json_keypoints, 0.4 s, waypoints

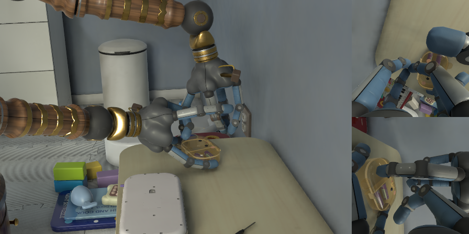R 809 34 413, 92 32 -21, 38 -68 63, 195, tips 0 -117 173, -26 0 113, 0 109 179, -98 3 179. L 860 42 404, 22 -8 -97, -35 -94 0, 1, tips 0 6 175, 16 4 181, 0 -14 179, -104 1 178. Camera 653 -1072 846, 7 94 -34, 100 -9 -3
{"right": {"points": [698.1, -4.5, 437.9, 768.5, 106.8, 344.8, 849.6, -39.4, 480.6], "thumb": [0.0, -117.2, 173.1], "index": [-25.7, 0.0, 113.5], "middle": [0.0, 109.4, 179.0], "ring": [-98.2, 3.0, 179.0]}, "left": {"points": [833.6, 51.1, 520.3, 856.7, 32.0, 403.7, 863.9, 51.2, 403.8], "thumb": [0.0, 5.7, 175.1], "index": [15.6, 3.9, 180.5], "middle": [0.0, -14.4, 179.2], "ring": [-103.5, 1.4, 178.1]}}

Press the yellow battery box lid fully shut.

{"right": {"points": [690.5, -6.0, 440.7, 760.6, 104.6, 346.6, 842.1, -40.1, 483.8], "thumb": [0.0, -125.5, 169.2], "index": [-25.5, 0.0, 113.8], "ring": [-98.3, 3.1, 178.9]}, "left": {"points": [827.4, 54.8, 521.9, 846.3, 5.0, 407.3, 874.4, 79.4, 407.2], "thumb": [0.0, 41.0, 179.1], "index": [42.1, 0.5, 179.0], "middle": [0.0, -42.4, 179.1], "ring": [-8.2, -1.0, 164.0]}}
